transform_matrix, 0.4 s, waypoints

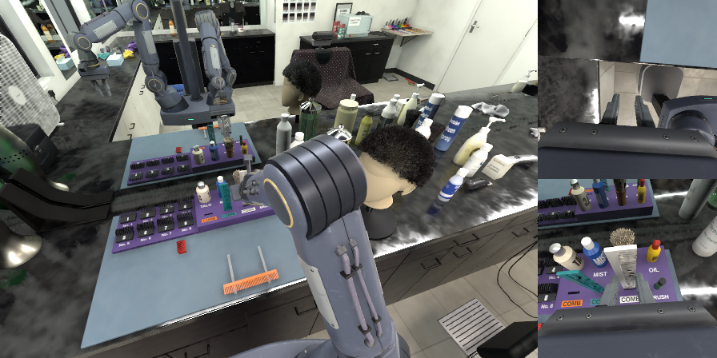R 597 -106 130, 71 1 -71, 0 -100 -1, 27. L 263 419 242, 0 0 -100, 0 -100 0, 25. Base. Camera 52 -23 682, 71 -22 -67, -29 -96 0
right matrix: 0.707 0.003 0.708 0.597 -0.002 -1.000 0.007 -0.106 0.708 -0.006 -0.707 0.130; gripper: 0.027
left matrix: 1.000 -0.004 0.000 0.263 -0.004 -1.000 -0.002 0.419 0.000 0.002 -1.000 0.242; gripper: 0.025
base: 0.000 0.000 0.000

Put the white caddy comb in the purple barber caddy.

right matrix: 0.707 0.003 0.708 0.597 -0.003 -1.000 0.007 -0.106 0.708 -0.007 -0.707 0.128; gripper: 0.023
